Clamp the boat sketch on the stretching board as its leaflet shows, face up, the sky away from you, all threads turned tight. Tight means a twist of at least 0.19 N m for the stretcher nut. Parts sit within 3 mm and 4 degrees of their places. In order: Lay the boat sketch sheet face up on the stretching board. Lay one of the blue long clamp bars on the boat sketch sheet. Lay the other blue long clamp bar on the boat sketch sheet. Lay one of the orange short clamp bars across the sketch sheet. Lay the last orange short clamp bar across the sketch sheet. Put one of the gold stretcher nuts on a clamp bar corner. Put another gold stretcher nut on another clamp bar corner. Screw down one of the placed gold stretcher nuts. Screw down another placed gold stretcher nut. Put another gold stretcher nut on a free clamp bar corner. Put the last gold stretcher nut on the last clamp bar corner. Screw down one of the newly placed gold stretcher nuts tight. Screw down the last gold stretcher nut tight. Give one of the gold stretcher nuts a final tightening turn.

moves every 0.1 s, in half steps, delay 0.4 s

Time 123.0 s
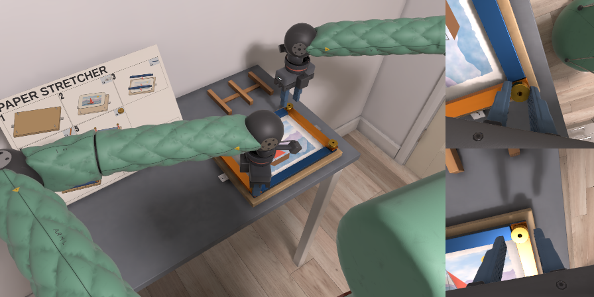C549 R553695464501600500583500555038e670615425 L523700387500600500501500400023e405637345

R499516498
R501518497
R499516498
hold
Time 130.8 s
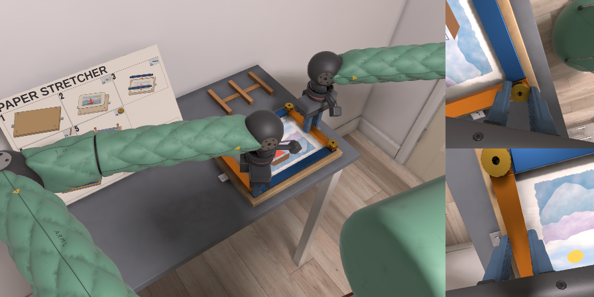C549 R567703443501600499417500444029e686621417 L523700387500600500501500400023e405637345

R495470503500514500500e494490505
R493468508500552500500e482486509
R487474515500592500500e479488513
R481482525500612500500e473496518
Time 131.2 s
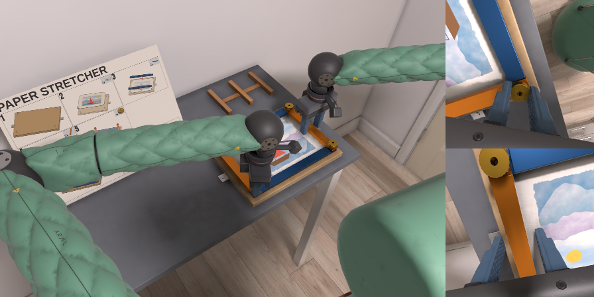C549 R566702443500600500417500445042e687621416 L523700387500600500501500400023e405637345

R476488532500614500500e462494523
R470492539500618500500e455494527
R468492543500618500500e453496528
R470494542500614500500e457498526
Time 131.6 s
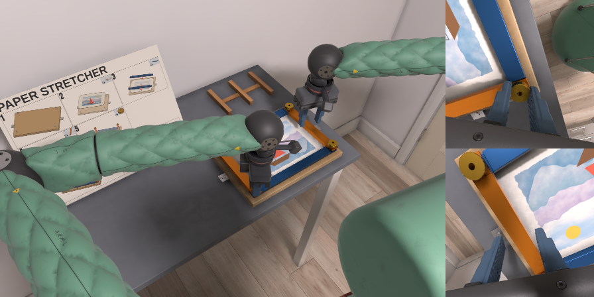C549 R564697446500600500401500489042e685618417 L523700387500600500501500400023e405637345

R472498538500614500500e456498524
R474498533502616499500e462498521
R479498526502614499500e469504518
R485498519501614502500e478504513
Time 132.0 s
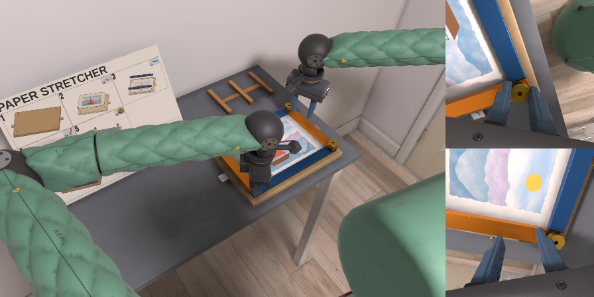C549 R558696455500600500427500568042e677617422 L523700387500600500501500400023e405637345

R492502511500610500500e479500511
R496504504500610500500e484500508
R496504502502610499500
R497504499502610499500
